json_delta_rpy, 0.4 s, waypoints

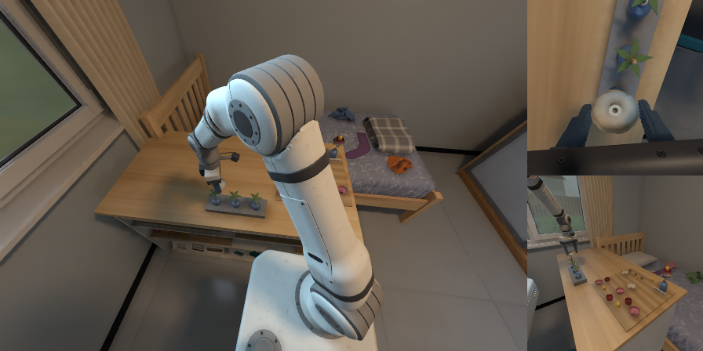R 374 413 167, 0 0 -100, -93 -36 0, 57. Base. Camera -3 163 757, 60 11 -79, 17 -98 0

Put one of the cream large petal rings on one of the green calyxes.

{"arm": {"position": {"x": -8.5, "y": 23.9, "z": -7.2}, "grip": 0.43}}
